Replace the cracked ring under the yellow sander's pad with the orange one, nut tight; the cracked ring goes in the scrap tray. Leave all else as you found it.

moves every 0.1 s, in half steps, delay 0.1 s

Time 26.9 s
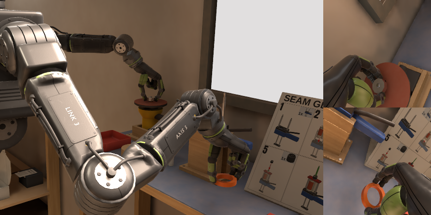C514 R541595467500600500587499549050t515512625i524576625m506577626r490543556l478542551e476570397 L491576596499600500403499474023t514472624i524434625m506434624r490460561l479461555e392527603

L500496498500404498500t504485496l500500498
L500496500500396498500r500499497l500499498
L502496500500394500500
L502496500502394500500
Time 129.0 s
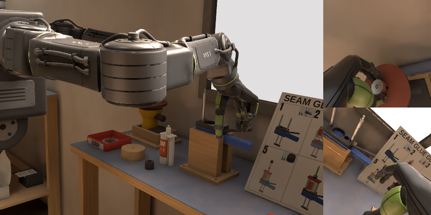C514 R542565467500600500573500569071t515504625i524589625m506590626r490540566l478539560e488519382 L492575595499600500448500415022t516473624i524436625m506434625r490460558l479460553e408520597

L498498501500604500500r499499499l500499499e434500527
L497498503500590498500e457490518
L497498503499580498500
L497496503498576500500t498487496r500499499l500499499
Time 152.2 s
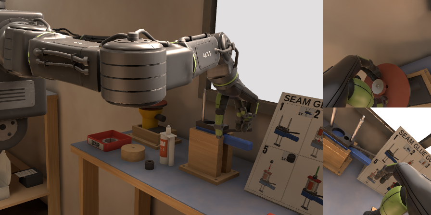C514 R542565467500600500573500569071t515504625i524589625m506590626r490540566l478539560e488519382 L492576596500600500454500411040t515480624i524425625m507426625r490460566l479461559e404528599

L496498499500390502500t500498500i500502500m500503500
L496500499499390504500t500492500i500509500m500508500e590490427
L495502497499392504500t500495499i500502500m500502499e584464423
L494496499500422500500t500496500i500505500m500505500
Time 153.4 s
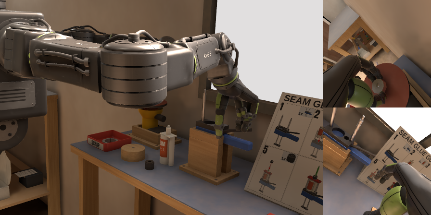C514 R542565467500600500573500569071t515504625i524589625m506590626r490540566l478539560e488519382 L492575595499600500555500417025t515473624i524433625m507433625r490460563l479461557e430524579

L497498503500592500500t502479494i499511497m499511496r500500497
L497498503500606500500t502477492i498512496m499512495l500500498e424478568
L498498501500610500500t503474491i498512496r500500497l500500498
L498498501500610500500t503472490i498513496m500512495l500500498
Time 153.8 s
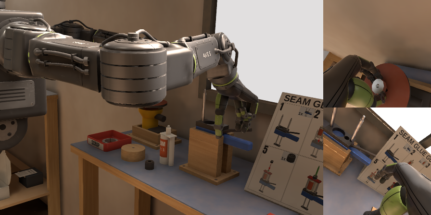C514 R541565467500600500573500569071t515504625i524589625m506590626r490540566l478539560e489519382 L492576596499600500491500400023t515473624i523435625m505435625r490460560l479460555e418520591

L498498501500608500500r500499497l500499498
L498498501500608500500l500499498
L498498501500606498500
L500498502500594498500t502473490r499499499l500499499
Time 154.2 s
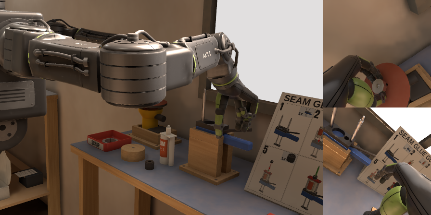C514 R542565467500600500573499569071t515504625i524589625m506590626r490540566l478539560e489519382 L491576595499600500421499439023t516472624i523434625m506435625r490459557l479459552e400520601

L500498502500582498500e469500511
L500496502499564498500t501484496i499507498m500506498r500499500
L500496502499534498500t500499500i500501500m500501500r501500500l500501500
Lt500502500i500498500m500498500
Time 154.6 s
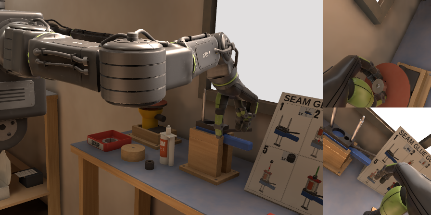C514 R542565467500600500573500569071t515504625i524589625m506590626r490540566l478539560e489519382 L491576596500600500401500489023t516473624i523434625m506435625r490458557l478459551e392521604

Lt499503500i500496500m500496500r500501500
L498498500500482500500t499506500i500492500m500492500r500501502l500500502
L498498500500450500500t499506499m500493500r499500504l501502503e514506495
L499498498500424500500t499505500i500496500r500501503l501501505
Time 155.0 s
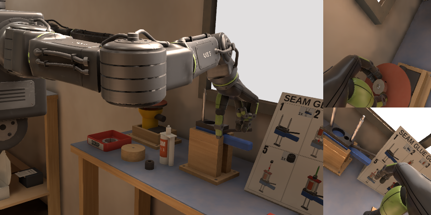C514 R542565467500600500573500569071t515504625i524589625m506590626r490540566l478539560e488519382 L492575596500600500402500480034t516478624i524428625m506429625r491459558l478460552e392521604

L498500500500408500500t500501500m501498500r500501506l501501503
L498498500500398500500l500500502e561494476
L498498500500392500500t500499500l500500502
L498496501502390500500
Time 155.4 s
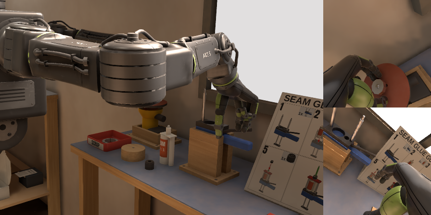C514 R542565467500600500573500569071t515504625i524589625m506590626r490540566l478539560e488519382 L492576596500600500438500421040t515481624i524426625m506426625r491460564l479461556e400521601

L498498501502390500500r499500502l500500502e587504445
L498498500500390500500t500497500i500503500m500503500r499499502l500500502
L496498499500390502500t500488500i500512500m500511500
L494502499500394502500e580498423
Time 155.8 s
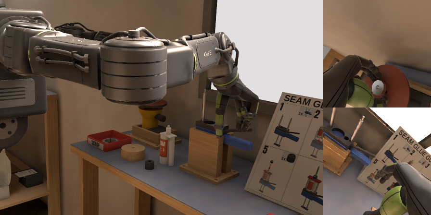C514 R542565467500600500573500569071t515504625i524589625m506590626r490540566l478539560e488518382 L492575596501600500516500401037t515479624i524428625m507428625r490460566l478461559e418522590

L494498499500428502500t500489500i500512500m500511500
L494496499500472502500t501498499i500500499m499501499
L494498499500494500500t502487496i499504498m499507497r500500497l501500498
Lt503475491i498509496m499511494
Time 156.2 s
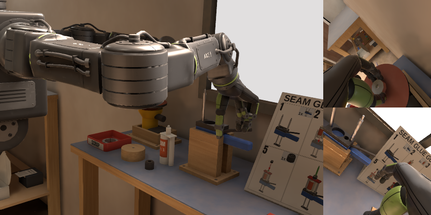C514 R542565467500600500573500569071t515504625i524589625m506590626r490540566l478539560e488519382 L492575596499600500556500417025t515474625i524435626m506433626r490460566l478461559e430522579

Lt504472489i498512496m499514494l501499497
L496496499500502500500t503471489i498514496m499515494r500500497
L496496499500518500500l501500498
L496496501500540500500m500516494r500500497l500500498
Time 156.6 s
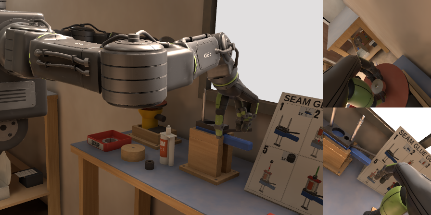C514 R542565467500600500573500569071t515504625i524589625m506590626r490540566l478539560e488519382 L492576595499600500554500416021t516471624i524436625m505434625r490460563l479460556e430522579

L496496501500552500500r500500497l500500498
L496496501500554500500e465488535
L498496501500554500500t501472489r500499497l500499498
L498496501500554500500
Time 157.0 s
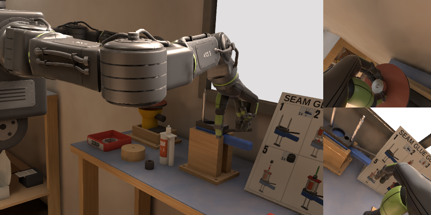C514 R542565467500600500573500569071t515504625i524589625m506590626r490540566l478539560e488519382 L492576595499600500519500402021t517472624i524436625m506435625r490460560l479460554e423521586

L498496501500554500500
L498496501500554500500t500472489m500514494r500499498l500499498
L498496501500554500500e460490530
L498496501500554498500
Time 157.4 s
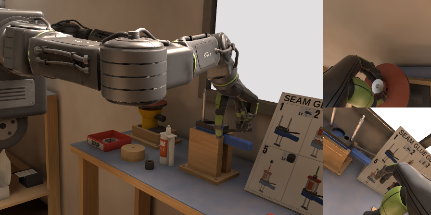C514 R542565467500600500573500569071t515504625i524589625m506590626r490540566l478539560e488519382 L492576595499600501478500403021t518472624i524436625m506435625r490459557l478459552e414520593

L498496501500554498500t498472489r500499499
L498496501498554500500
L498496501498554500500
L498496500500554500500t495472489e465496518
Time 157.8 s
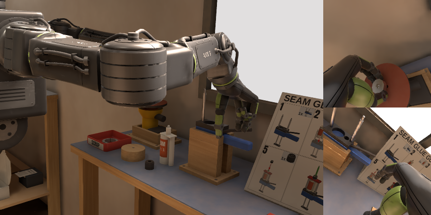C514 R542565467500600500573499569071t515504625i524589625m506590626r490540566l478539560e488519382 L491576596499600501441500419021t520472624i524436625m506436625r490458556l478458551e404519599

L498496500500544500500
L498496500500528498500t492472489i498515495m500512494
L498496500500520498500
L498496500500520500500t490472489
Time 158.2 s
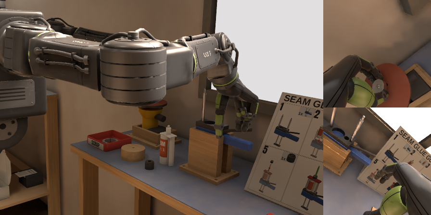C514 R542565467500600500573500569071t515504625i524589625m506590626r490540566l478539560e488519382 L492576596500600501421501438021t522472624i524436625m506436625r490458556l478458551e398519602

L498498500500498500500
hold
Lt489472489i497514495
hold
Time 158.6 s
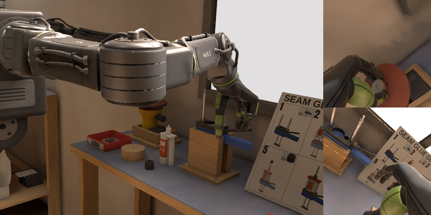C514 R542565467500600500573500569071t515504625i524589625m506590626r490540566l478539560e488519382 L492576595500600501421500438021t520472624i524436625m506436625r490458556l478458551e398519602

L496498501
Lt491476491i499512496m500511496
Lt495490497i500505498m500505498
L496498501500500500500t500501500i500499500m500499500
Lt500503500i499497500m500497500
L498496501500502500500t499505500i499496500m500496500
L498486501500504500500t497514500i500486500m500486500r500500503l500501503
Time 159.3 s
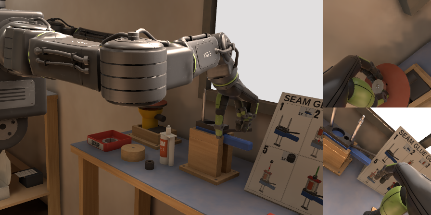C514 R542565467500600500573500569071t515504625i524589625m506590626r490540566l478539560e488519382 L492576596500600501422500438025t521474624i524434625m506434625r490458556l478458551e398519602

L496472501t495526499i500477500m500477500r500501504
L494460499t496520500i500481500m501481500r500503504l501502506
L495454497t497510500r500502505l500501504
L486444488498502500500r500500504l500500503
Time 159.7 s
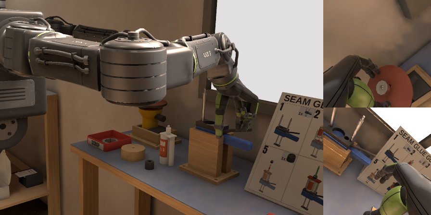C514 R542565467500600500573500569071t515504625i524589625m506590626r490540566l478539560e488519382 L491571596500600501420500439067t517495624i524413626m506413625r490459560l478460554e397517602

L473436477r500500504l500500502e483464504
L462440468
L457452463500502500500r500500502
L462466468l501500501
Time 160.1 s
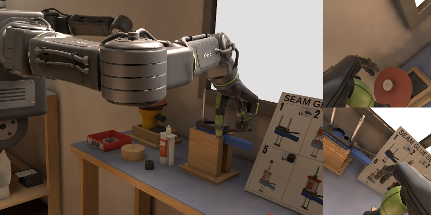C514 R542565467500600500573500569071t515504625i524589625m506590626r490540566l478539560e488519382 L487558591500600501420500440070t515496624i523411625m507411625r490460565l478460558e394510603

L471478477498502500500
L481488485r500500501
Ll500501501
hold
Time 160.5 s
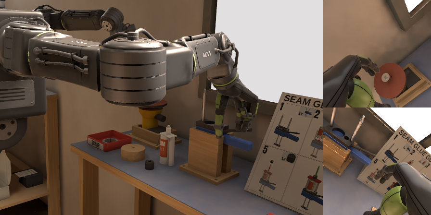C514 R542565467500600500573500569071t515504625i524589625m506590626r490540566l478539560e489519382 L481553585501600500419501441070t515496624i523411625m507411625r490460566l479460559e390508604

hold
hold
hold
hold
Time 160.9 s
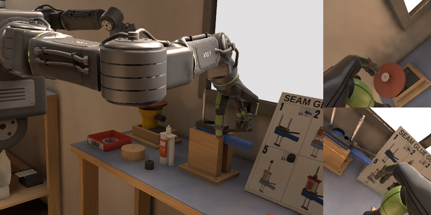C514 R542565467500600500573500569071t515504625i524589625m506590626r490540566l478539560e489519382 L481553585500600500419500441070t515496624i523411625m507411625r490460566l479461560e390508604

hold
hold
hold
hold
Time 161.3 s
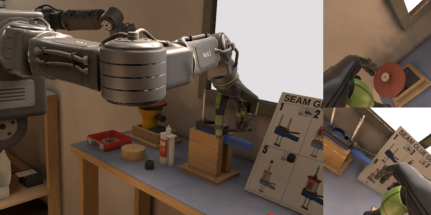C514 R542565467500600500573500569071t515504625i524589625m506590626r490540566l478539560e488519382 L481553585500600500419500441070t515496624i523411625m507411625r490460566l479461560e390508604

done
